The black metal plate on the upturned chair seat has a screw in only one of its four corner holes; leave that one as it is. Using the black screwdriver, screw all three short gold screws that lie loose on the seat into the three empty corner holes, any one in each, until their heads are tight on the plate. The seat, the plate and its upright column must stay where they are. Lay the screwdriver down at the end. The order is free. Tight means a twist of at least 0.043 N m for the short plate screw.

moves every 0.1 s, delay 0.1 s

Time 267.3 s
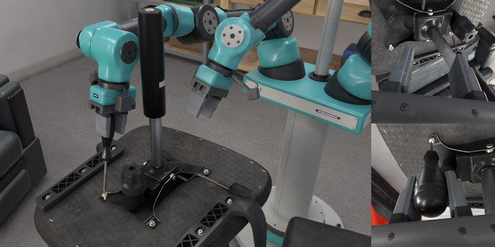C532 R459618437486597478573525563033 L509610446458587474447453429049

R500502498492552488500
R500502498492552488500
R499502499492549488500
R499502499495532492500
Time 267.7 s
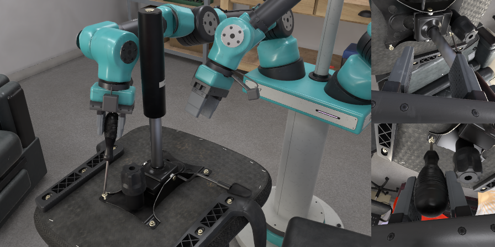C532 R459618436487597477599511491033 L509610446458587474447453429049

R499502499498513497500
hold
hold
R500500500
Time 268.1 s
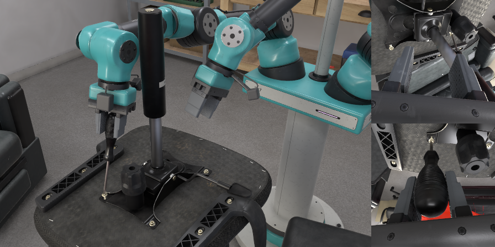C532 R459618436487596477595506471033 L509610446458587474447453429049

R501497501
R501496501
hold
hold
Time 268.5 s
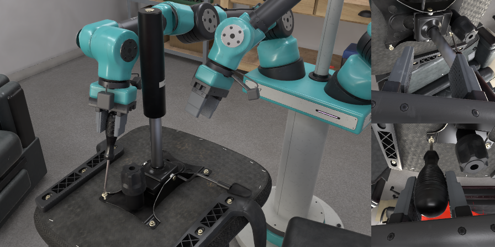C532 R459617436487596477595506471033 L509610446458587474447453429049

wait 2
R500500501503479505500
R500500501506459510500
R500499501507451512500
R500500501507450512500
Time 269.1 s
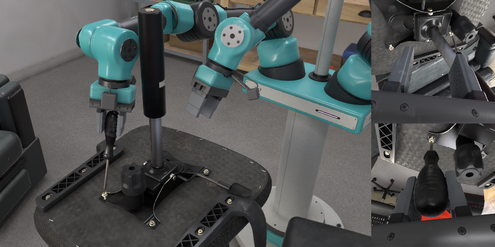C532 R459617437487596477599514502033 L509610446458587474447453429049

R500500501508448512500
R499500501508449512500
R499500500508449512500
R499500500508448513500
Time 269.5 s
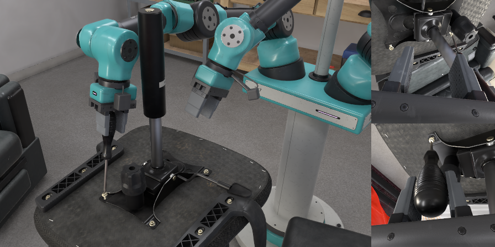C532 R459617437486597478567526570033 L509610446458587474447453429049

R500501500508448513500
R499498500507447512500
R499499500507449512500
R499500500508448512500
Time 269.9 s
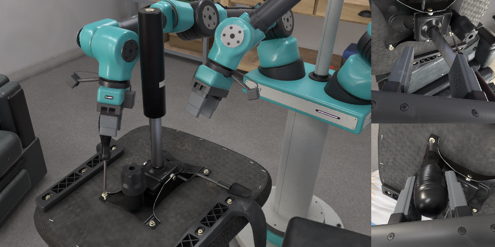C532 R459617437485596478493521597033 L509610446458587474447453429049

R499499500508448512500
R499500499507449512500
R499499500507451512500
R499500499507450512500
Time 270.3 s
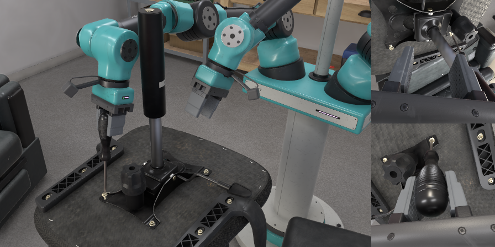C532 R458617437485596477424504565033 L509610446458587474447453429049

R500499499507451512500
R500499499507451512500
R500499499507451512500
R500500499507452511500
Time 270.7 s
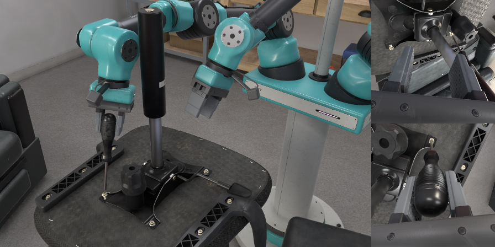C532 R458617437485596476401483496033 L509610446458587474447453429049

R500502499505467508500
R499505499502487503500
R499504499
hold
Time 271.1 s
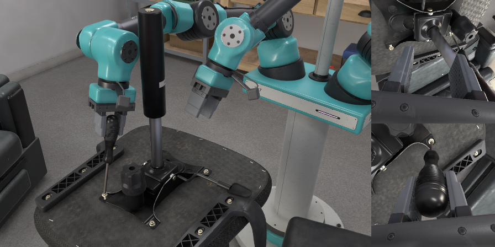C532 R458618436485596476417474450033 L509610446458587474447453429049

R500503499500500500500
hold
R500503500500501500500
R500503500498517496500
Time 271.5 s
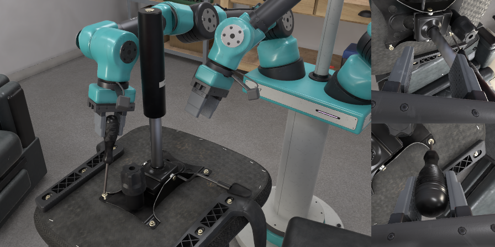C532 R458618436485596476417474450033 L509610446458587474447453429049

R500503500495537491500
R500503500493548488500
R500503500492551487500
R500503500492551488500
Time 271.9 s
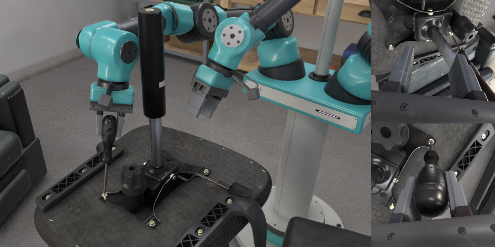C532 R458618436485596476402482492033 L509610446458587474447453429049

R501503500493551488500
R501503500492551487500
R501503500492551487500
R501503500492551488500
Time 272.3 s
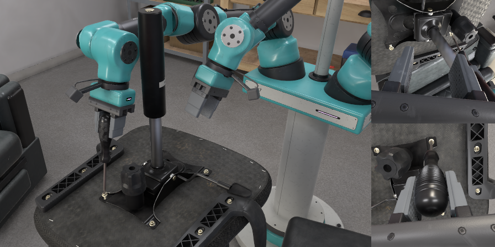C532 R458618437484596477422502562033 L509610446458587474447453429049

R501503500492551488500
R501502499492551487500
R501502499493549488500
R501500499495533492500
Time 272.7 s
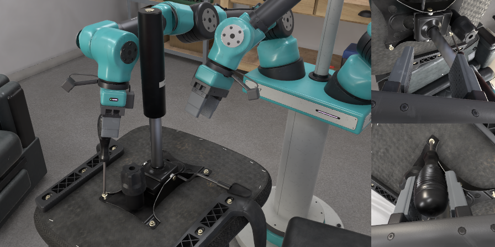C532 R458618437485596478487520597033 L509610446458587474447453429049

R501497501
R501496501501487503500
R500496501505464508500
R499499500507452511500
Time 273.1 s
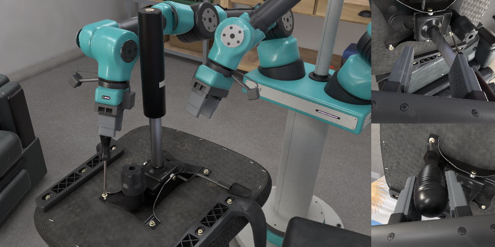C532 R458617437486596478508523597033 L509610446458587474447453429049

R499500499507450512500
R499499499507449512500
R499500499508448513500
R499500500507448513500
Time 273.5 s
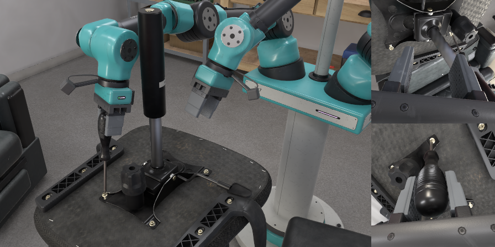C532 R458617437485596477437509577033 L509610446458587474447453429049

R500499500507450512500
R500499499507451511500
R500499498508451511500
R499499499507451512500
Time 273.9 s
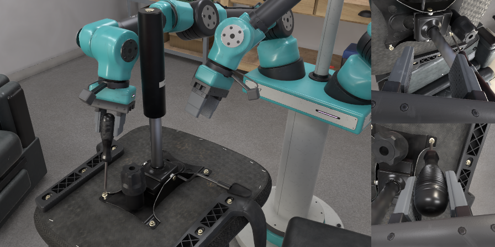C532 R458617437485596477402488512033 L509610446458587474447453429049

R501501499507450512500
R500499500507450512500
R501501499507456510500
R500499500504475506500
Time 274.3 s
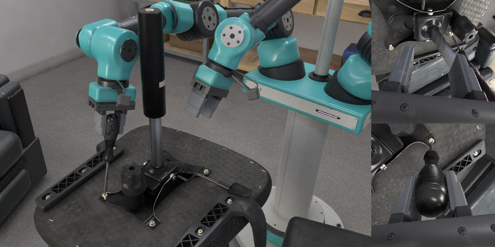C532 R458617436485596476423473442033 L509610446458587474447453429049

hold
hold
hold
R500503499
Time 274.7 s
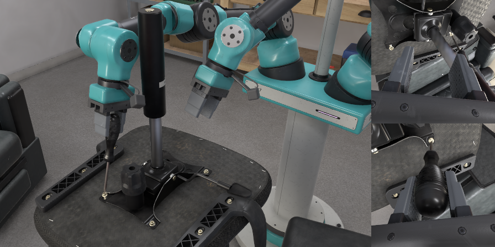C532 R458617436485596476439472425033 L509610446458587474447453429049

R499505499499503499500
R499504499497520495500
R499502501494539490500
R500503501493548489500
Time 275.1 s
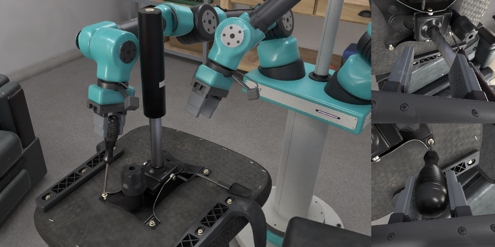C532 R458618436485596476424473440033 L509610446458587474447453429049

R500503501493550488500
R500503500493550488500
R500503500493549488500
R501503500493550488500
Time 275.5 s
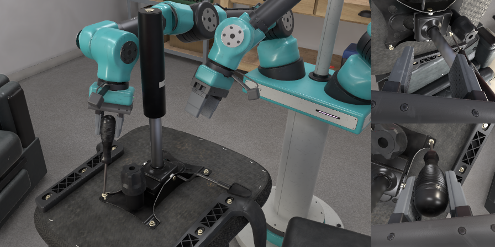C532 R458618436484596476401486510033 L509610446458587474447453429049

R501503500493550488500
R501503501492550487500
R501503501492550487500
R501503500492551487500
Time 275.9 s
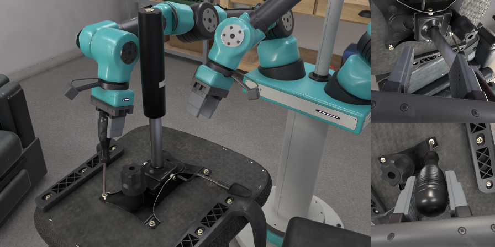C532 R458618437484596477435507575033 L509610446458587474447453429049

R502502499493552487500
R502502499492552487500
R502501499493542490500
R501498500496521494500
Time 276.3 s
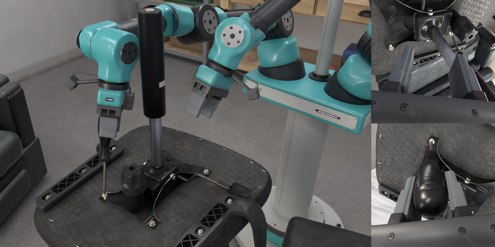C532 R458618437485596478507523597033 L509610446458587474447453429049

R501496500500496500500
R500496501504471506500
R499498500506456511500
R499499500507450512500
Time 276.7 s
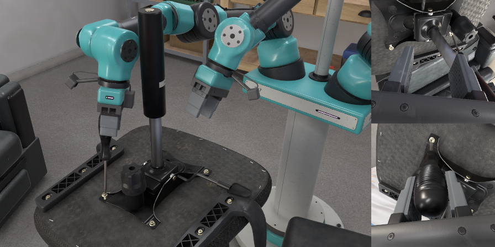C532 R458617437486597478489520597033 L509610446458587474447453429049

R499499500508449512500
R499500499508448512500
R500500499507448512500
R500499499507449512500
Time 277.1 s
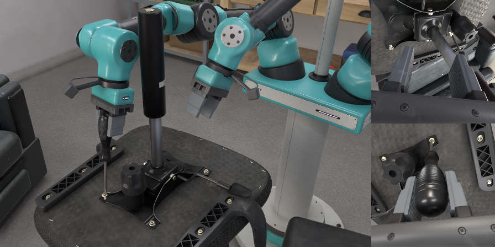C532 R458617437485596478422502562033 L509610446458587474447453429049

R499499500507450512500
R500500499507450512500
R500499499507452512500
R500500499507450512500
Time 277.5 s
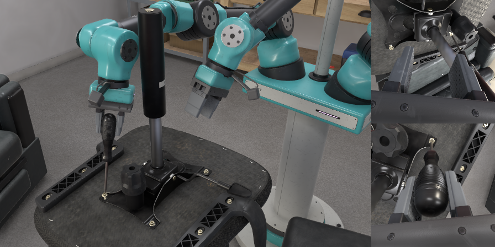C532 R458617437485596476402482492033 L509610446458587474447453429049

R500499499507451511500
R500500500507452511500
R500502499505467508500
R499504499502487503500
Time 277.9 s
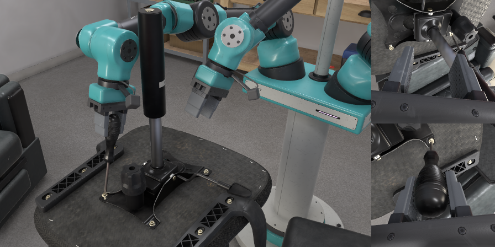C532 R458617436486596476435472429033 L509610446458587474447453429049

R500505498
R500502500
hold
hold
R500503501497521495500
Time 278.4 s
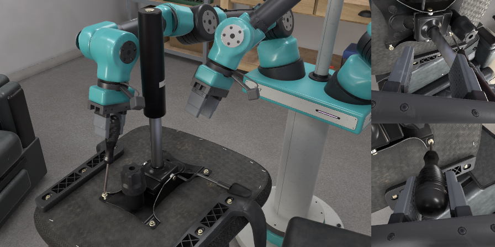C532 R458618436486596476440472425033 L509610446458587474447453429049

R499503501494542490500
R499503501493549488500
R500503500493550488500
R500503500493551488500
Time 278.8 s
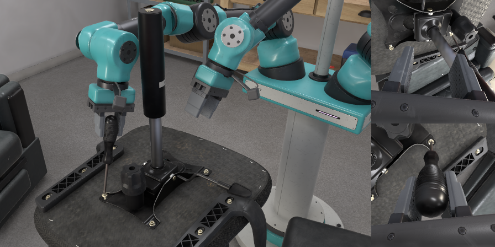C532 R458618436485596476410477464033 L509610446458587474447453429049

R501503500493550488500
R501503501493550488500
R501503501493550487500
R501503501492550487500
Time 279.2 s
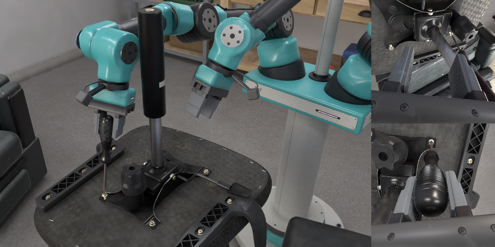C532 R458618436484596477408493537033 L509610446458587474447453429049

R501503500492551487500
R501503500492552487500
R502503499492551488500
R501503499492551487500
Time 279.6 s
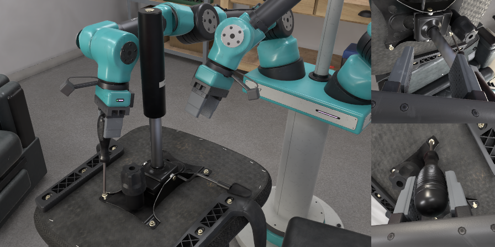C532 R458618437484596478460514590033 L509610446458587474447453429049

R501501499493542489500
R501498500496522494500
R501496500500497500500
R501496500504470507500
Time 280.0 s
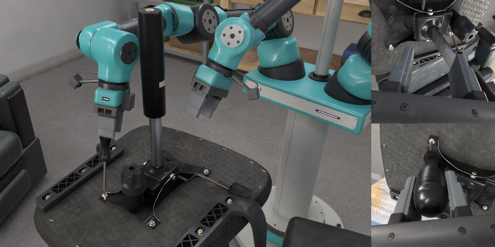C532 R458618437485597478517524596033 L509610446458587474447453429049

R499498501506454511500
R499499500507449512500
R499500500508449512500
R499499499508448512500
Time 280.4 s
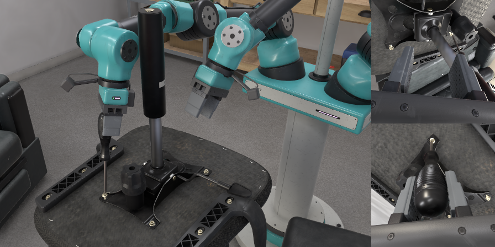C532 R458617437485596477459515590033 L509610446458587474447453429049

R499499499508448512500
R500501499507449512500
R500500500507450512500
R500499500507451512500
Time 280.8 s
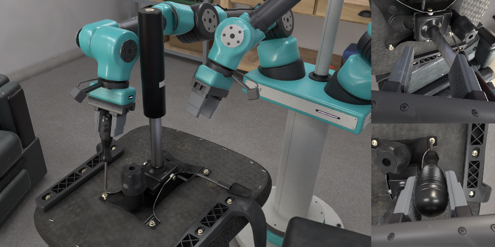C532 R458617437485596477407494536033 L509610446458587474447453429049

R500500499507451512500
R500500499507450512500
R500500499507451511500
R500499499507454511500
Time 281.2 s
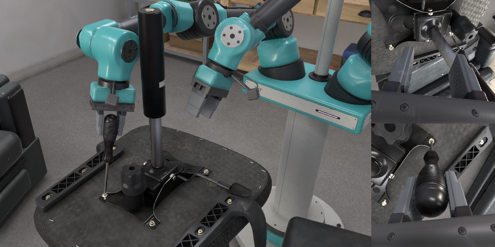C532 R458617436485596476411476462033 L509610446458587474447453429049

R500502499505469507500
R500504499502490502500
R499505499498517496500
R500503501495538491500
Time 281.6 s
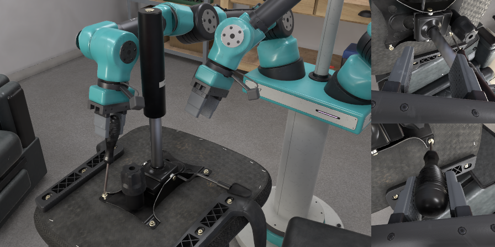C532 R458618436485596476438472426033 L509610446458587474447453429049

R500503501493547489500
R500503501493549488500
R500503501493550488500
R500503501493550488500
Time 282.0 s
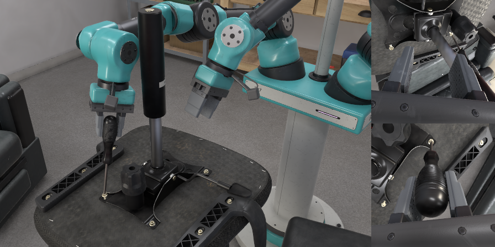C532 R458618436485596476404480480033 L509610446458587474447453429049

R500503501492551487500
R501503500493550487500
R501503500493550488500
R502503500493551488500
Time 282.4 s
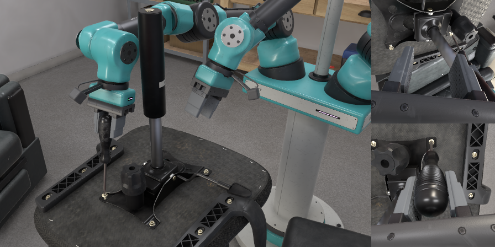C532 R457618437485596477415499552033 L509610446458587474447453429049

R501503500492551487500
R501503500492553487500
R501503500492552487500
R502501500493544489500
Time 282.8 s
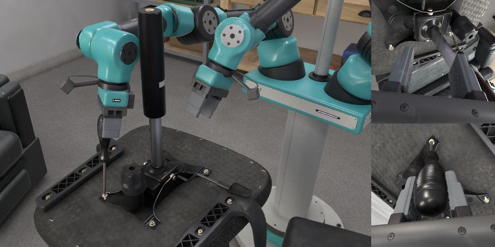C532 R458618437485596478476518596033 L509610446458587474447453429049

R502498500496525494500
R501496500499500500500
R500496501503473506500
R499498501507455510500
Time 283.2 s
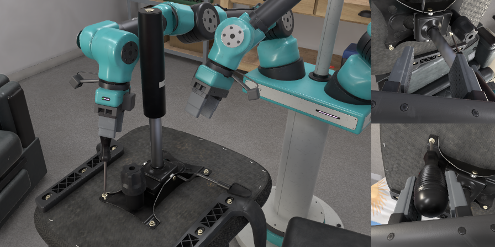C532 R459618437485596478513524596033 L509610446458587474447453429049

R499500500508449512500
R499500499507448512500
R499499499507448512500
R499500499508449512500
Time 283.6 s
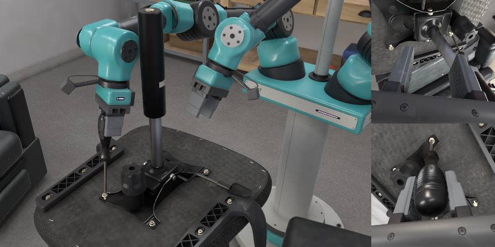C532 R458617437485596477443510582033 L509610446458587474447453429049

R500499500508449512500
R500500499507450512500
R500499499507451512500
R500500499507451511500
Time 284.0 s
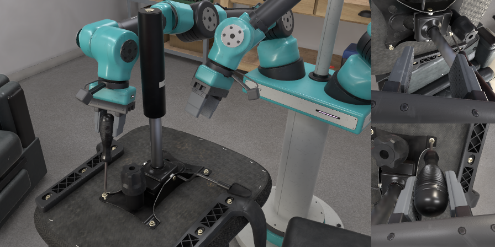C532 R458617437485596477402489519033 L509610446458587474447453429049

R500499499507450511500
R500500500507450512500
R501500499507452512500
R500501499505467508500
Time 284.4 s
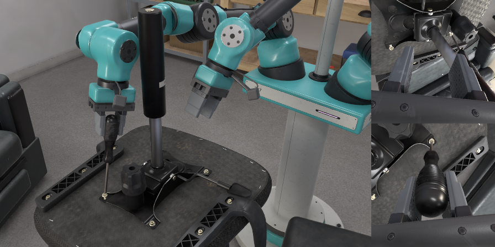C532 R458617436485596476419474448033 L509610446458587474447453429049

R500505498502486503500
R499504500
hold
hold
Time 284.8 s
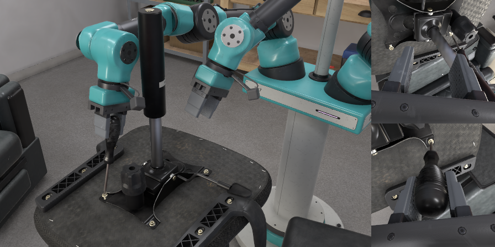C532 R458618436485596476440472425033 L509610446458587474447453429049

hold
R500503500498521495500
R500503500494542490500
R500503500493549488500
